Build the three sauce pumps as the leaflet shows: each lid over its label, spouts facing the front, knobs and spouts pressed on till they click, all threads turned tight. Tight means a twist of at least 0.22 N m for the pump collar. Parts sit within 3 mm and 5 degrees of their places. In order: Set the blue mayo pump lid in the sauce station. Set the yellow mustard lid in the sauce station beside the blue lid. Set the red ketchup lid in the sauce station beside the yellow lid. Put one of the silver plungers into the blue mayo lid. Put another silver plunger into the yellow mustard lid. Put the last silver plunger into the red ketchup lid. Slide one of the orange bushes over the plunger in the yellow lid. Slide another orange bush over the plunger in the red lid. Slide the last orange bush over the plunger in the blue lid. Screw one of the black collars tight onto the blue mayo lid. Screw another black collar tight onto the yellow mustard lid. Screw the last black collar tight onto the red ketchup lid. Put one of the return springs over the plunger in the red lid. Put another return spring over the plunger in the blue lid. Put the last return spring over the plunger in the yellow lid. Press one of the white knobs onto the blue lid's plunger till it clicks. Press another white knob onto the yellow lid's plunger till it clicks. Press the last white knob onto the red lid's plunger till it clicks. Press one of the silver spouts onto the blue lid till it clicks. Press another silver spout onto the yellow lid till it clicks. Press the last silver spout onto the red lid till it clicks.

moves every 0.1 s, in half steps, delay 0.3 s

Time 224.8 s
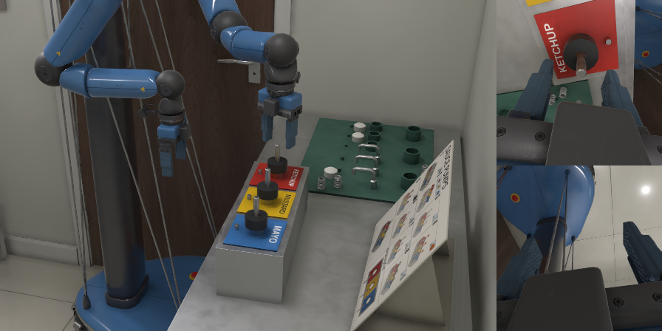C528 R452708644500600500475500403094e375645663 L520672610500600500419500559049e489625682

L522532528502464501500
L522534528500464500500
L521532526500462500500
L521530526500462500500
L521528526501464498500
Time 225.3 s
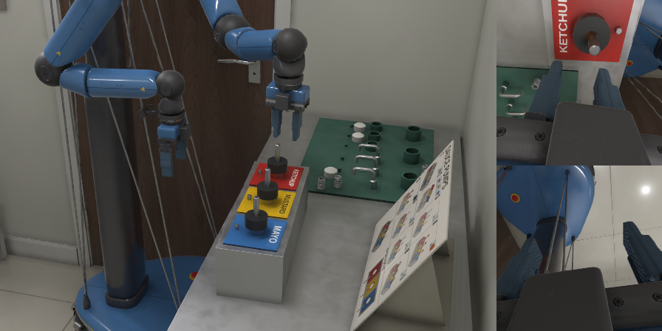C528 R452708644500600500475500403094e375645663 L525672615500600501407500537038e491629686

L521526526501464498500
L521522526500464500500
L519520525500464500500
L518520522498462499500
L520522523500462500500
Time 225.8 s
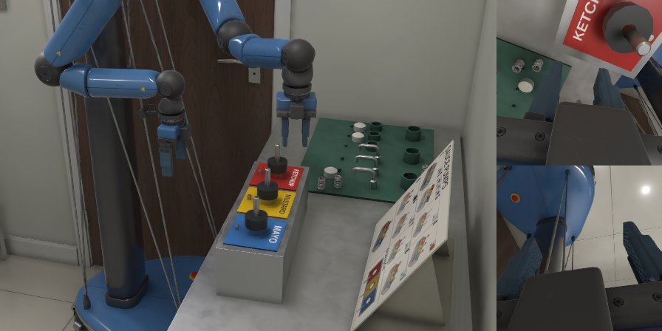C528 R452708644500600500475500403094e375645663 L531681622500600501400500503038e493634692

L520522523500464500500
L520522523500464500500
L519524525500464500500
L517524524500464500500
L520524523500464500500
